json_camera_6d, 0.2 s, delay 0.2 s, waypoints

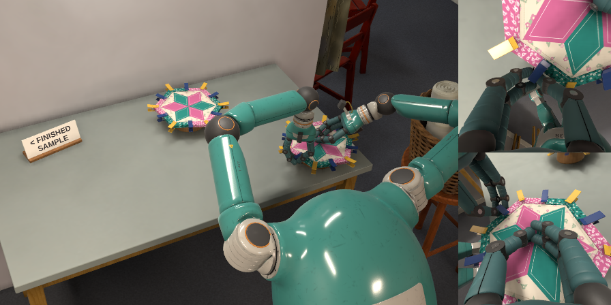R 289 -47 2013, -85 44 29, -2 -57 82, 0, tips 0 -8 144, 12 2 146, -12 0 142. L 209 20 1953, -5 74 67, 98 17 -12, 0, tips 0 9 145, 12 -10 147, -12 -3 145. Base. Camera 2182, 5 -74 -67
{"right": {"position": [0.289, -0.047, 2.013], "rotation": [-0.528, -0.688, -0.498, -0.025, -0.573, 0.819], "gripper": 0.000, "thumb": [0.000, -0.008, 0.144], "index": [0.012, 0.002, 0.146], "middle": [-0.012, 0.000, 0.142]}, "left": {"position": [0.209, 0.020, 1.953], "rotation": [0.201, -0.649, 0.734, 0.978, 0.173, -0.115], "gripper": 0.000, "thumb": [0.000, 0.009, 0.145], "index": [0.012, -0.010, 0.147], "middle": [-0.012, -0.003, 0.145]}, "base": [0.000, 0.000, 0.000]}

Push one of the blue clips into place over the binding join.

{"right": {"position": [0.291, -0.035, 2.020], "rotation": [-0.548, -0.682, -0.484, -0.030, -0.562, 0.826], "gripper": 0.000, "thumb": [0.000, -0.007, 0.143], "index": [0.012, 0.001, 0.145], "middle": [-0.012, 0.006, 0.146]}, "left": {"position": [0.213, 0.021, 1.953], "rotation": [0.290, -0.605, 0.741, 0.957, 0.187, -0.222], "gripper": 0.000, "thumb": [0.000, 0.002, 0.142], "index": [0.012, -0.002, 0.143], "middle": [-0.012, -0.001, 0.144]}, "base": [0.000, -0.001, 0.000]}
